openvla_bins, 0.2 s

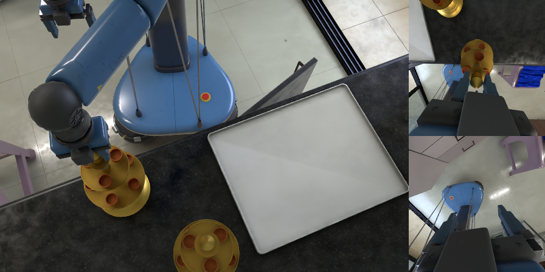R -345 -282 1043, 0 37 93, -100 7 -3, 94. L -222 38 792, 0 37 93, -98 20 -8, 34. Base. Camera 1062, 0 -37 -93

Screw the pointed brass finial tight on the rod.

128 128 128 128 128 128 255 128 128 128 128 98 52 92 128 128 128
